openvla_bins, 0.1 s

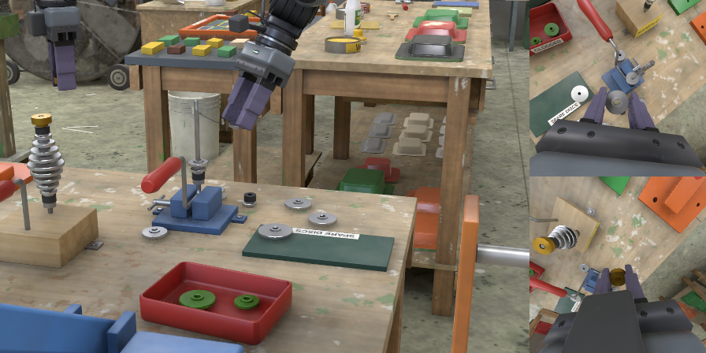R -333 -159 1310, 0 94 33, -47 -29 83, 27. L -42 -97 1300, -44 90 5, -50 -29 82, 40. Base. Camera 513, 0 -94 -33

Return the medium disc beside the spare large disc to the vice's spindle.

128 128 128 128 128 128 0 117 115 123 128 128 128 2 128 128 128
